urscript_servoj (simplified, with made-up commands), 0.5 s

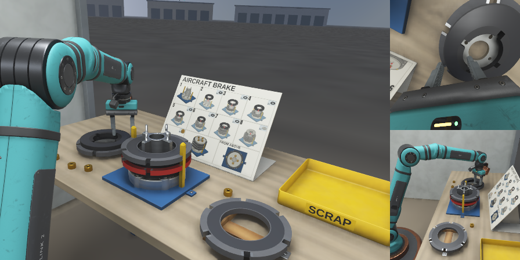R joints -10 20 84 0 76 -10, 842 141 64, 0 0 -100, -35 94 0, 56. Camera -147 -336 482, 92 18 -35, 21 -98 4
servoj([-0.1793, 0.3518, 1.4656, -0.0041, 1.3207, -0.1798])
rq_move(125)

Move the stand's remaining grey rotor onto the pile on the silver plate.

servoj([-0.1598, 0.3165, 1.2806, -0.0038, 1.5414, -0.2002])
